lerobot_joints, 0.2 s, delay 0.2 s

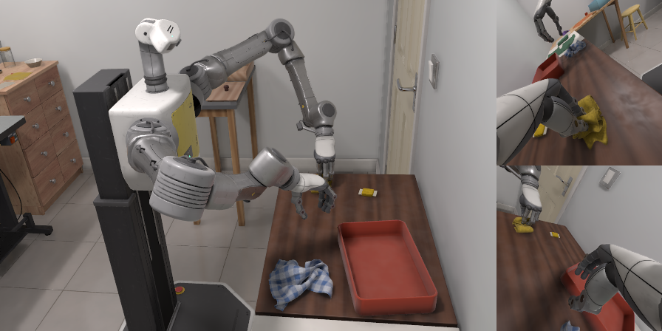R joints 86 82 -107 144 23 -40 80, 508 -169 932, 11 8 -99, 81 57 14, 43, tips 14 21 134, 25 81 135, 6 80 135, -11 81 131. L joints 96 67 -137 111 4 18 62, 525 205 814, 1 -5 -100, -11 99 -5, 3, tips 16 -37 136, 24 -55 136, 6 -58 136, -11 -52 131. Torso joints 651. Base. Camera 553 -1283 1681, -17 86 -47, 99 15 -8
{"right_j1.pos": 86.0, "right_j2.pos": 81.8, "right_j3.pos": -107.2, "right_j4.pos": 144.2, "right_j5.pos": 23.0, "right_j6.pos": -39.7, "right_j7.pos": 79.9, "right_grip.pos": 42, "right_thumb_x.pos": 13.7, "right_thumb_y.pos": 20.9, "right_thumb_z.pos": 133.8, "right_index_x.pos": 24.6, "right_index_y.pos": 80.6, "right_index_z.pos": 135.0, "right_middle_x.pos": 6.2, "right_middle_y.pos": 80.3, "right_middle_z.pos": 135.3, "right_ring_x.pos": -11.2, "right_ring_y.pos": 81.0, "right_ring_z.pos": 131.4, "left_j1.pos": 96.0, "left_j2.pos": 67.2, "left_j3.pos": -136.8, "left_j4.pos": 111.0, "left_j5.pos": 3.8, "left_j6.pos": 18.1, "left_j7.pos": 61.9, "left_grip.pos": 3, "left_thumb_x.pos": 16.1, "left_thumb_y.pos": -36.8, "left_thumb_z.pos": 135.8, "left_index_x.pos": 24.1, "left_index_y.pos": -55.0, "left_index_z.pos": 135.9, "left_middle_x.pos": 5.8, "left_middle_y.pos": -57.6, "left_middle_z.pos": 136.0, "left_ring_x.pos": -11.1, "left_ring_y.pos": -51.6, "left_ring_z.pos": 131.4, "t1.pos": 651.4, "forward.pos": 0.0, "left.pos": 0.0, "turn_left.pos": 0.0}

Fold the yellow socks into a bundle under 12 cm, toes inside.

{"right_j1.pos": 86.1, "right_j2.pos": 81.9, "right_j3.pos": -107.2, "right_j4.pos": 144.2, "right_j5.pos": 23.1, "right_j6.pos": -39.7, "right_j7.pos": 79.8, "right_grip.pos": 42, "right_thumb_x.pos": 14.1, "right_thumb_y.pos": 20.9, "right_thumb_z.pos": 133.7, "right_index_x.pos": 24.6, "right_index_y.pos": 80.1, "right_index_z.pos": 135.0, "right_middle_x.pos": 6.2, "right_middle_y.pos": 80.6, "right_middle_z.pos": 135.4, "right_ring_x.pos": -11.2, "right_ring_y.pos": 81.0, "right_ring_z.pos": 131.4, "left_j1.pos": 107.7, "left_j2.pos": 63.3, "left_j3.pos": -142.4, "left_j4.pos": 113.4, "left_j5.pos": 1.1, "left_j6.pos": 17.8, "left_j7.pos": 72.8, "left_grip.pos": 0, "left_thumb_x.pos": 20.0, "left_thumb_y.pos": -66.8, "left_thumb_z.pos": 124.8, "left_index_x.pos": 21.3, "left_index_y.pos": -40.2, "left_index_z.pos": 130.0, "left_middle_x.pos": 6.0, "left_middle_y.pos": -49.9, "left_middle_z.pos": 132.0, "left_ring_x.pos": -11.1, "left_ring_y.pos": -51.2, "left_ring_z.pos": 130.8, "t1.pos": 650.9, "forward.pos": 0.1, "left.pos": 0.1, "turn_left.pos": 0.0}
